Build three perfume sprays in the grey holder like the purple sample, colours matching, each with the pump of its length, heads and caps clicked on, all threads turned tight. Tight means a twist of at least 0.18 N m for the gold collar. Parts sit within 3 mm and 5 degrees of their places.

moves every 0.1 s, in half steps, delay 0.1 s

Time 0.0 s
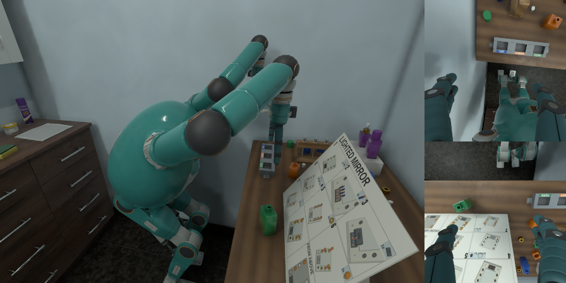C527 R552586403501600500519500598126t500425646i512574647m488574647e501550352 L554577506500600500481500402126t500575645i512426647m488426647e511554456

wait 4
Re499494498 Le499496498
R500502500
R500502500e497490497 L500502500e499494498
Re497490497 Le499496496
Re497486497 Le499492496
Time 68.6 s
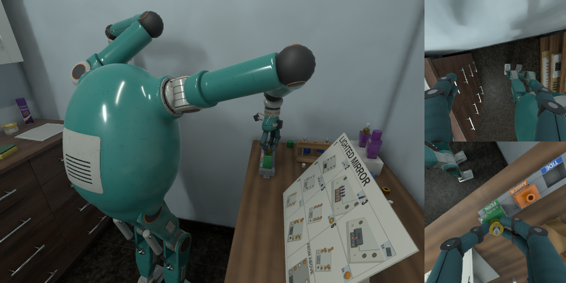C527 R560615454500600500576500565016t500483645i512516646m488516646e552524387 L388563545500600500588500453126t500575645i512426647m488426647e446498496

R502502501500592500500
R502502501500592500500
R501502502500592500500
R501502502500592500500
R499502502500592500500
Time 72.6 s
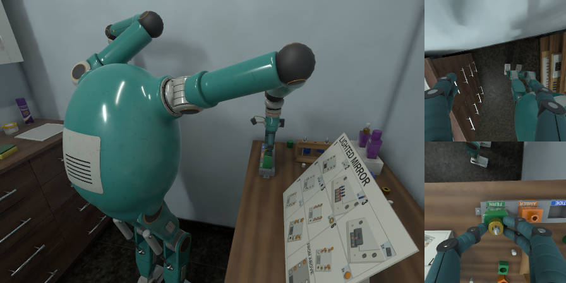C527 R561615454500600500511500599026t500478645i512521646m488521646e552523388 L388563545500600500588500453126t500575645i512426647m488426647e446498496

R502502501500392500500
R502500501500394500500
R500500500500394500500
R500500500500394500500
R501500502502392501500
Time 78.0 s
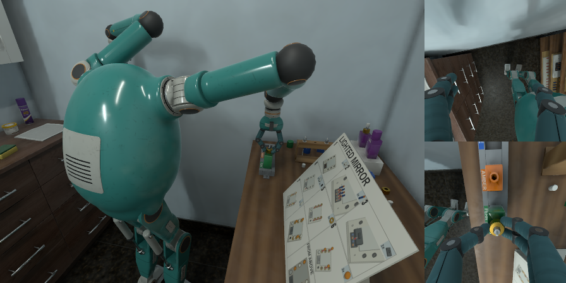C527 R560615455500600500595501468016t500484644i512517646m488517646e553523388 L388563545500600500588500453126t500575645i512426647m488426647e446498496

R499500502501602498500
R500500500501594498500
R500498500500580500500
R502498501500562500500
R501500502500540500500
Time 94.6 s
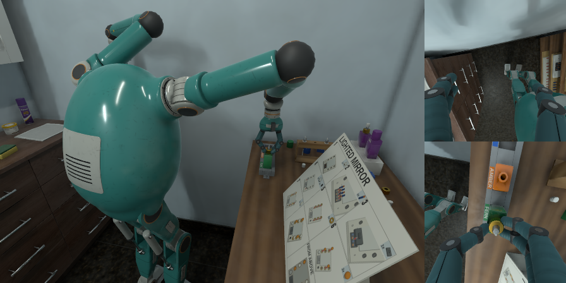C527 R560616455500600500600500494016t500483645i512517646m488514646e553522389 L388563545500600500588500453126t500575645i512426647m488426647e446498496

R500500500500532500500
R500500500500532500500
R500500500500532500500
R500500500500532500500
R500500500500532500500
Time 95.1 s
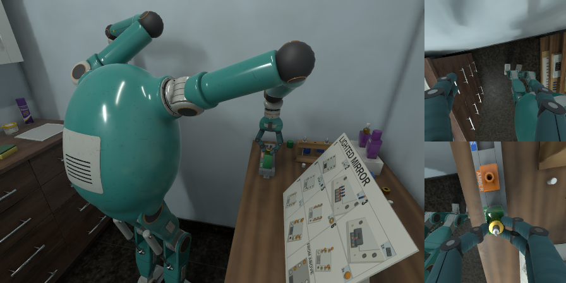C527 R560616455500600500594500465016t500483645i512517646m488514646e553522389 L388563545500600500588500453126t500575645i512426647m488426647e446498496

R500500500500532500500
R500500500500532500500
R502500501500532500500
R501500502500532500500
R499500502500532500500e502508499
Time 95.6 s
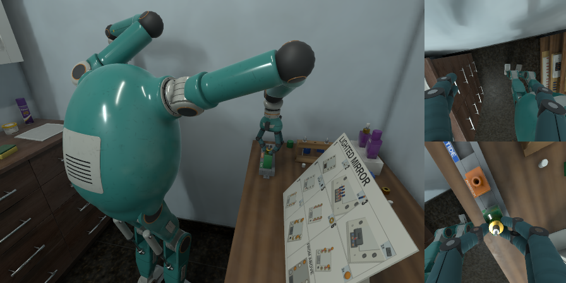C527 R560616455500600500579500439016t500483645i512517646m488514646e553522389 L388563545500600500588500453126t500575645i512426647m488426647e446498496

R500500500500534500500
R500500500500532500500
R500500500498532499500t500516493i500485494
R499500502500532500500t500518492i500483494m500488496
R502500501500532500500t500520491i500482493m500486495
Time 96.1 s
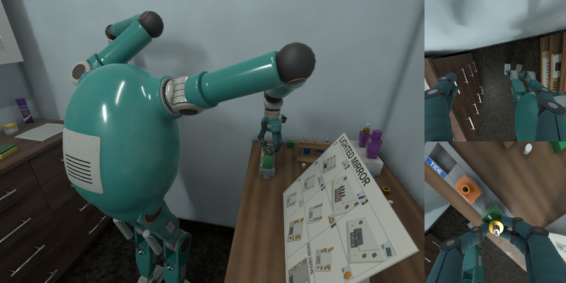C527 R560616455500600500557500418016t500483645i512517646m488514646e553523389 L388563545500600500588500453126t500575645i512426647m488426647e446498496

R502500501500532500500t500521490i500481492m500485494
R500500500500526500500
R500500500500514500500i500483493
hold
hold
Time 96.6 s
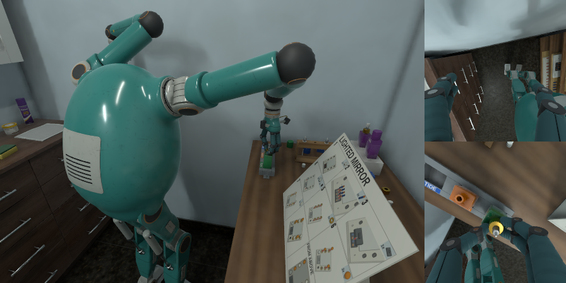C527 R561616455500600500536500407015t500483645i512516646m488515646e553523389 L388563545500600500588500453126t500575645i512426647m488426647e446498496

R500500500500506500500
R500500500500510500500
R500500500500514500500
R500500500500514500500
hold
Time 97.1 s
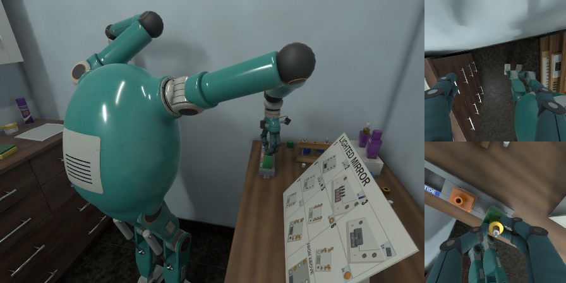C527 R561616455500600500531500405015t500483645i512516646m488515646e553523389 L388563545500600500588500453126t500575645i512426647m488426647e446498496

hold
Rt500516493i500487495m500488495
Rt500506498i500496499m500496499
Rt500499500i500501500m500501500
Rt500498500i500502500m500502500
Rt500497500i500503500m500503500
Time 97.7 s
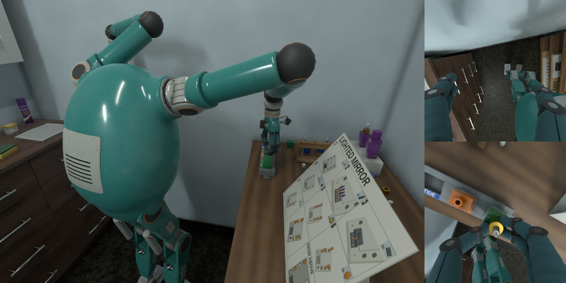C527 R561616455500600500528500404017t500482645i512516646m488516647e553523389 L388563545500600500588500453126t500575645i512426647m488426647e446498496

Ri500503500
hold
hold
R500500500500496500500
R500500500500476500500t500501500
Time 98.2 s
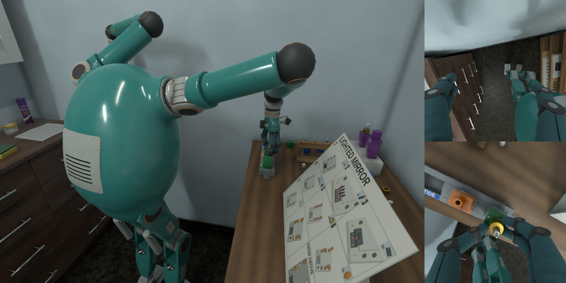C527 R561616455500600500528500404023t500479645i512520646m488519647e553523389 L388563545500600500588500453126t500575645i512426647m488426647e446498496

R500500500500454500500
R500500500500444500500t500499500m500502500
R498500499500442500500t500499500
R498500499500442500500
R500498500502442501500t500499500i500501500
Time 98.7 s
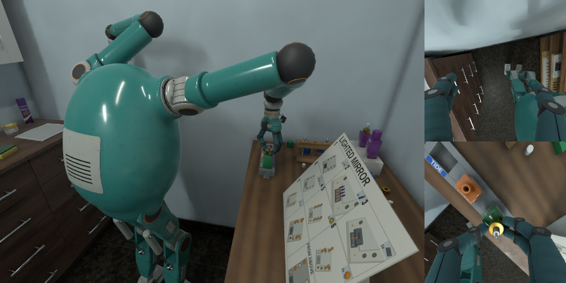C527 R560616455500600500566500425024t500479645i512520646m488521647e553523389 L388563545500600500588500453126t500575645i512426647m488426647e446498496

R500498500502440501500
R501500498500444500500
R501500498500466500500
R500500500500488500500
hold
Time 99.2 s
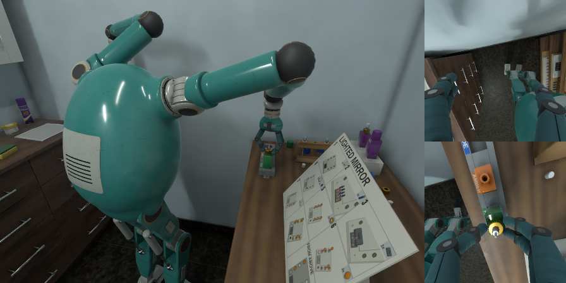C527 R560616455500600500591500459026t500478645i512521646m488521647e553522389 L388563545500600500588500453126t500575645i512426647m488426647e446498496

Rt500503500i500496500m500495500
Rt500504500i500495500
Rm500495500
Rt500501501i500495500
Rt500499500i500495500m500499499
Rt500505498i500497499m500495498
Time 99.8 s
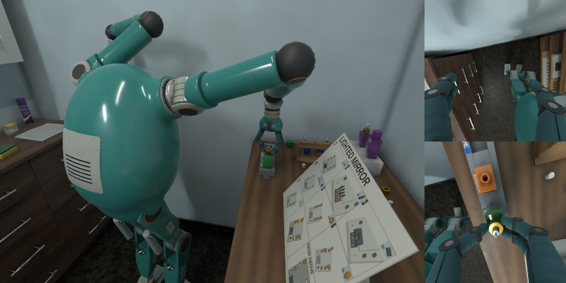C527 R560616455500600500591500459020t500480645i512517647m488518647e553522389 L388563545500600500588500453126t500575645i512426647m488426647e446498496

Rt500514494i500492496m500489496
Rt500518492i500490495m500487495
R500500500500502500500t500516494
R500500500500510500500i500489496
R500500500500518500500
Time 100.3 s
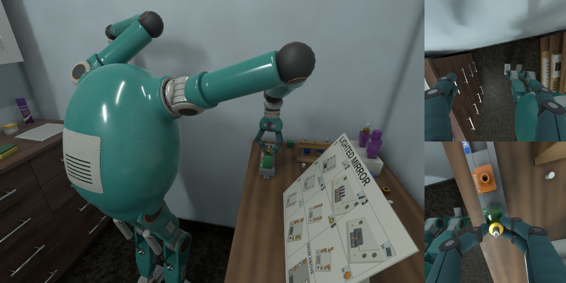C527 R560616455500600500591500458016t500482644i512515646m488516646e553522389 L388563545500600500588500453126t500575645i512426647m488426647e446498496

R500500500500520500500
R500500500500522500500i500490496
R500500500500524500500t500516494i500489496m500486495
R500500500500522500500t500518492i500488495m500484494
R500498500500522500500t500520491i500487495m500482493
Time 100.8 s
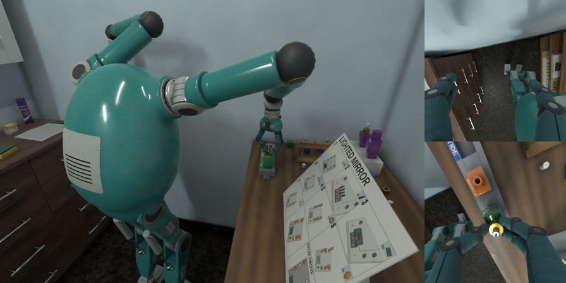C527 R560616455500600500582500442015t500483645i512514646m488516646e553522389 L388563545500600500588500453126t500575645i512426647m488426647e446498496

R500500500500524500500t500521490i500486494m500481492
R500500500500524500500
R500500500500522500500i500487495
R500500500500522500500
R498500501500524500500
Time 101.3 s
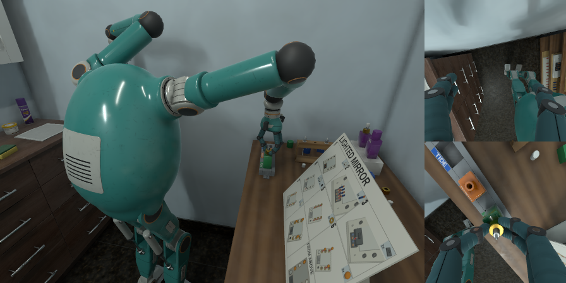C527 R561616455500600500568500427014t500483644i512513645m488517646e553522389 L388563545500600500588500453126t500575645i512426647m488426647e446498496

R498500501500524500500
R498500499500524500500
R500500500500524500500
R498500499500522500500i500490496m500479492
R500500500500514500500i500493497m500478491
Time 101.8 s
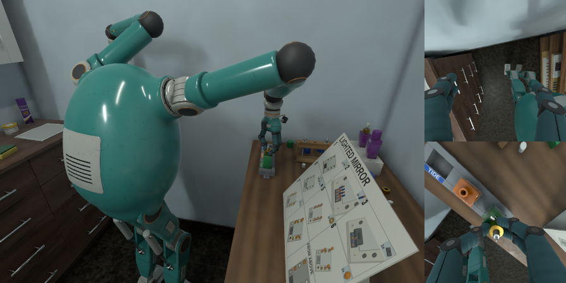C527 R561616455500600500552500414013t500484644i512509644m488518647e553522389 L388563545500600500588500453126t500575645i512426647m488426647e446498496

R500500500
hold
hold
R500500500500506500500
R500500500500512500500
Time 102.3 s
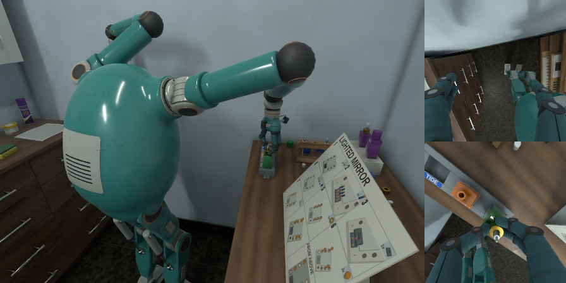C527 R561616455500600500546500411012t500484644i512509644m488518647e553522389 L388563545500600500588500453126t500575645i512426647m488426647e446498496

R500500500502516501500i500495498m500477490
R500500500502514501500
R498500499500510500500
hold
hold
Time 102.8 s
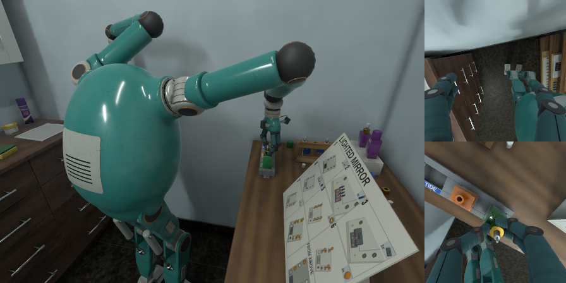C527 R561616455500600500537500407012t500485644i512508644m488519647e553522389 L388563545500600500588500453126t500575645i512426647m488426647e446498496

Rt500519491i500497499m500475490
hold
R500500500500504500500
R500502500500508500500
R500502500500508500500
R498500499502508501500
hold
